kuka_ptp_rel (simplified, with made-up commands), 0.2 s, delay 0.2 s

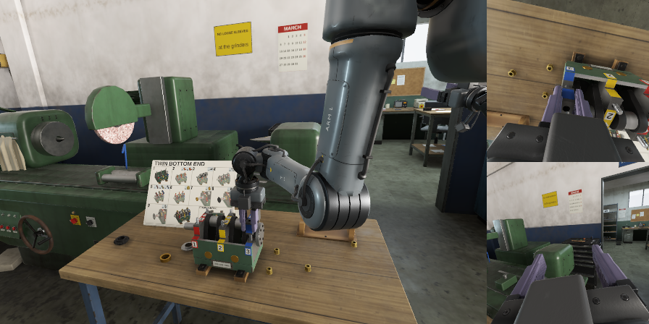R joints 20 54 -64 125 55 -19 23, 535 -207 1333, 97 16 19, 14 -98 10, 80. L joints -4 6 15 96 66 -97 84, 336 436 968, 1 0 -100, 27 96 1, 22. Torso joints 676. Base. Camera -355 419 1370, 96 3 -28, 2 -100 -5

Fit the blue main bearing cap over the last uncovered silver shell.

L: PTP_REL {A1 0.57, A2 -1.13, A3 1.26, A4 -0.83, A5 -0.39, A6 1.28, A7 -1.01}
L: GRIP(0.0)
